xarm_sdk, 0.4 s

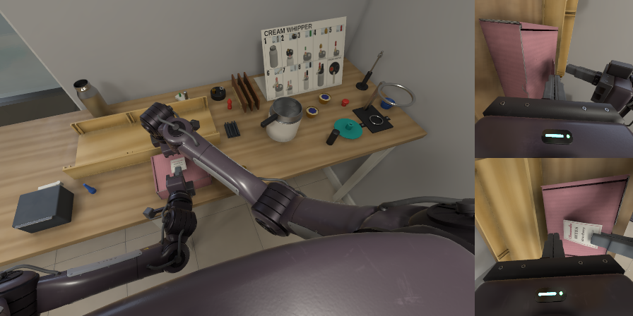R 602 54 982, 29 1 -96, -96 -3 -29, 0. L 520 54 960, 95 -6 -32, 32 0 95, 0. Base. Head -18 56. Camera 124 -21 1568, 53 -17 -83, -31 -95 0
right.set_servo_cartesian([601.8, 53.5, 981.9, -163.0, 0.1, -88.2])
right.set_gripper_position(0)
left.set_servo_cartesian([519.7, 53.8, 959.8, 108.4, 1.3, 86.8])
left.set_gripper_position(2)
base.move(0.0, 0.0, 0.0)
head.move(-18.1, 56.1)

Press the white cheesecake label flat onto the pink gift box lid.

right.set_servo_cartesian([600.6, 53.4, 977.8, -163.0, 0.1, -88.2])
right.set_gripper_position(37)
left.set_servo_cartesian([524.7, 50.7, 957.0, 108.4, 1.4, 86.6])
left.set_gripper_position(0)
base.move(0.2, 0.0, 0.0)
